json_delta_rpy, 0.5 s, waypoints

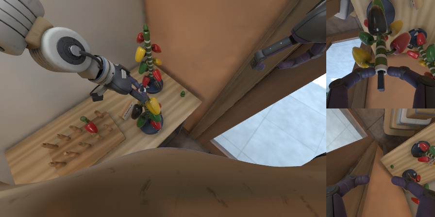R 287 -281 1218, 15 1 -99, -4 100 0, 39, tips 0 -28 130, 0 27 131. L 320 52 1099, 24 -44 -86, 86 51 -2, 20, tips 0 20 130, 0 -16 131. Base. Camera 79 -5 1437, 45 -3 -89, -6 -100 0

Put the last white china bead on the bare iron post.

{"right": {"position": {"x": 0.0, "y": 0.2, "z": 0.0}, "thumb": {"thumb_x": 0.0, "thumb_y": 0.3, "thumb_z": 0.5}, "index": {"index_x": 0.0, "index_y": 0.8, "index_z": -0.1}}, "left": {"position": {"x": 0.1, "y": 0.2, "z": 0.1}, "grip": 0.33, "thumb": {"thumb_x": 0.0, "thumb_y": 10.5, "thumb_z": 0.2}, "index": {"index_x": 0.0, "index_y": -11.8, "index_z": 0.4}}}
